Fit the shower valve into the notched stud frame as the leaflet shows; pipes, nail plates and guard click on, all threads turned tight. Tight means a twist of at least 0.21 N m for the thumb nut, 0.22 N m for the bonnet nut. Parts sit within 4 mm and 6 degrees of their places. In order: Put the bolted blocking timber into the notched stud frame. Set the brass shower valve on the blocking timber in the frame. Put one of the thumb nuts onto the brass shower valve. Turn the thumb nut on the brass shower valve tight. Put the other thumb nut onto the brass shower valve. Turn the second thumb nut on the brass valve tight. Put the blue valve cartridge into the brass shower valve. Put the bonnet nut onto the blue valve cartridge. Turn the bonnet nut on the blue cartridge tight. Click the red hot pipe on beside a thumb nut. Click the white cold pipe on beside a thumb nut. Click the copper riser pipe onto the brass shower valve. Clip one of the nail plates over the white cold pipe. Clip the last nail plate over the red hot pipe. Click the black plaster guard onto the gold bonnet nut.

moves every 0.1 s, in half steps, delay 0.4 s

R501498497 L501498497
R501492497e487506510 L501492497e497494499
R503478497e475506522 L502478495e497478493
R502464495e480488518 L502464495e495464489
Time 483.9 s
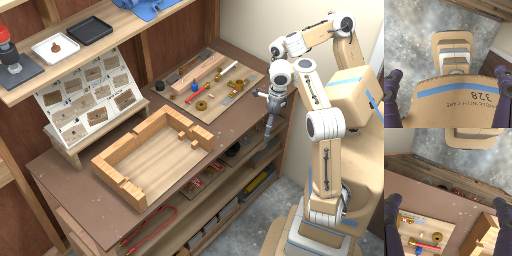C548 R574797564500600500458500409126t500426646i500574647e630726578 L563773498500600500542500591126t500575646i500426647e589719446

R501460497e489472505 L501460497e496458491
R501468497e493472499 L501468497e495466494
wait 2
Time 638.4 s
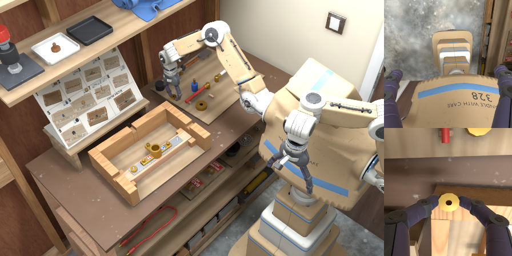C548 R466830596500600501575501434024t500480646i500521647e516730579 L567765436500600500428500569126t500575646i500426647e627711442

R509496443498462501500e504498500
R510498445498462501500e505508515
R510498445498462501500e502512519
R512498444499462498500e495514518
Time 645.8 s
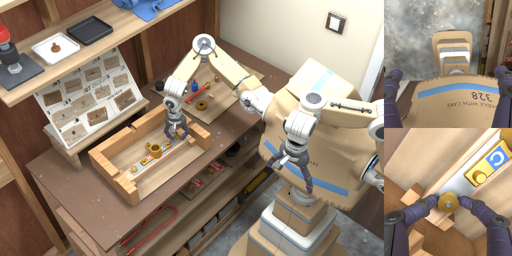C548 R471846549500600500400500508032t500476646i500524647e503753585 L567765436500600500428500569126t500575646i500426647e627711442

R503484501500478500500
R502484499500450500500
R504490498500418500500
R504496500500400500500
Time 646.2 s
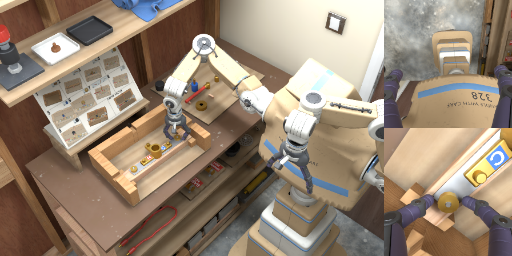C548 R471845549500600500400500506039t500472646i500528647e503752585 L567765436500600500428500569126t500575646i500426647e627711442

R503496501500392500500
R503496501500390500500
R503496501500390500500e499482489
R504496500500388500500
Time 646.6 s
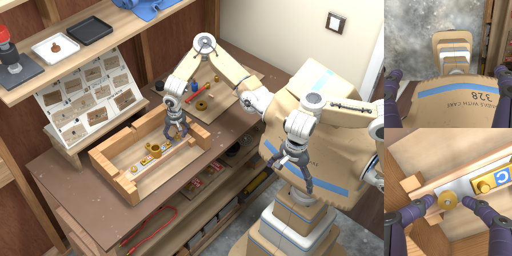C548 R471844549500600500411500455039t500472646i500528647e504750585 L567765436500600500428500569126t500575646i500426647e627711442

R504496500500388500500
R502496499500390500500
R503498501500392500500
R503498501500388500500
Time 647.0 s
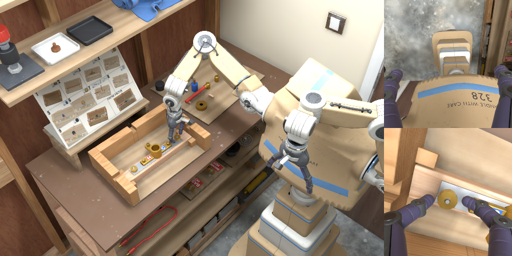C548 R471844549500600500471500404039t500472646i500528647e504746583 L567765436500600500428500569126t500575646i500426647e627710442

R504496500500392500500e500484485
R504496498500392500500
R502496499500388500500
R503496501500390500500
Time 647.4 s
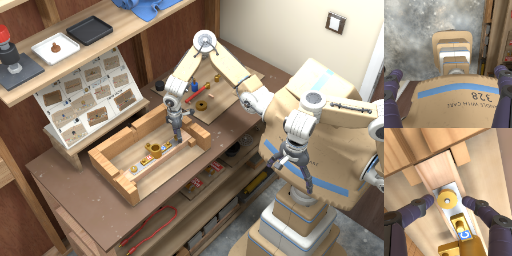C548 R471844549500600500550500413039t500472646i500528647e505744581 L567765436500600500428500569126t500575646i500426647e627710442

R503496501500390500500
R504496500500390500500
R504496500498388501500
R503496501498388501500e501484482
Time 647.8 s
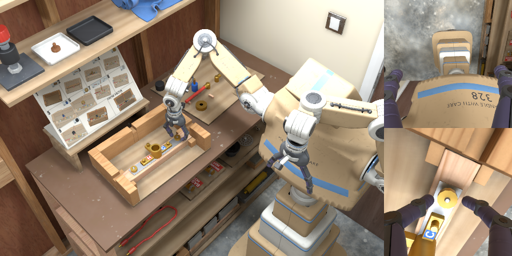C548 R471844549500600500597500475039t500472646i500528647e505740578 L567765436500600500428500569126t500575646i500426647e627711442

R502498499500390500500
R503496501500392500500
R503496501500390500500
R503496501498390501500
